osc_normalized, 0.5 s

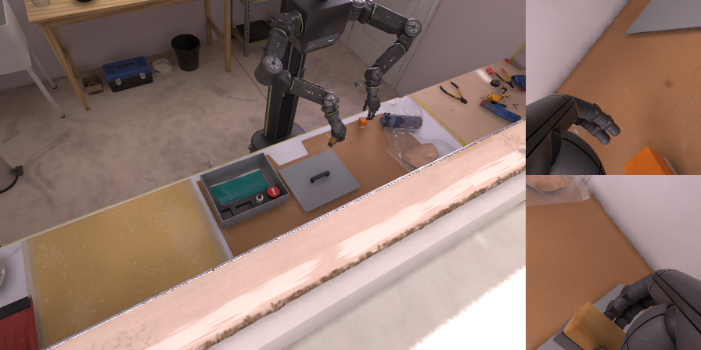R 546 -171 142, 1 0 -100, 97 25 1, 21, tips 13 22 104, 20 56 105, 6 56 105, -8 35 47, -19 35 42. L 464 119 92, 5 -2 -100, -93 37 -5, 57, tips 12 -4 104, 20 -74 105, 6 -74 105, -8 -34 55, -18 -33 50. Base. Camera 1181 -1040 1248, -45 33 -83, 50 86 7

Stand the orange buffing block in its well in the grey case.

[0.000, 0.000, 0.000, 0.000, 0.000, 0.000, 0.84, 0.000, 0.000, 0.000, 0.000, 0.000, 0.000, 0.000, 0.000, 0.000, 0.000, 0.000, 0.000, 0.000, 0.000, 0.000, 0.003, -0.005, -0.007, 0.000, 0.000, 0.000, -0.42, 0.000, 0.000, 0.000, 0.000, 0.000, 0.000, 0.000, 0.000, 0.000, 0.000, 0.000, 0.000, 0.000, 0.000, 0.000, 0.000, 0.000, 0.000]
